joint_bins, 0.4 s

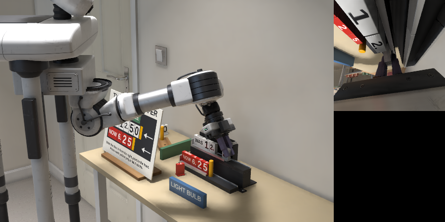R joints 13 109 -107 110 -98 98 -35, 690 188 101, 36 -46 -81, 78 62 0, 13. Torso joints 673. Base. Camera 514 -1330 753, -3 95 -31, 100 3 0

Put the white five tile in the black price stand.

116 126 129 128 133 134 139 0 128 128 128 128
